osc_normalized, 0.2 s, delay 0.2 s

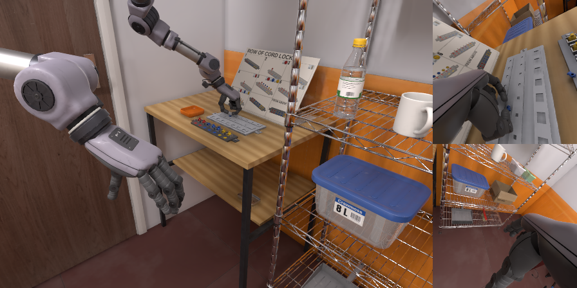R 167 -271 969, 0 0 -100, 100 0 0, 96, tips 15 -12 123, 26 105 124, 5 106 125, -16 106 122, -40 102 103. L 283 528 819, 0 1 -100, -98 20 0, 6, tips 15 -32 108, 22 -61 110, 5 -44 74, -11 -40 66, -27 -38 59. Base. Camera 331 -654 1273, -9 89 -45, 100 9 -1

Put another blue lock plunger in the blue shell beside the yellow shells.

[0.000, 0.000, 0.000, 0.000, 0.000, 0.000, -1.00, 0.000, 0.000, 0.000, 0.000, 0.000, 0.000, 0.000, 0.000, 0.000, 0.000, 0.000, 0.000, 0.000, 0.000, 0.000, -0.001, 0.003, -0.014, 0.000, 0.000, 0.000, 0.88, 0.000, 0.000, 0.000, 0.000, 0.000, 0.000, 0.000, 0.000, 0.000, 0.000, 0.000, 0.000, 0.000, 0.000, 0.000, 0.000, 0.000, 0.000]
